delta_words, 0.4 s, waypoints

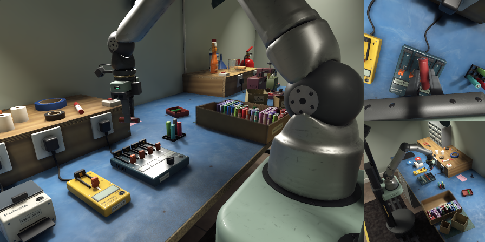R -176 226 708, 0 100 0, 21 0 98, 17. Base. Camera 1134, -1 33 95, 100 3 0

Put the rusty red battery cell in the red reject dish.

R right 70 away 141 ccw 21 close 17
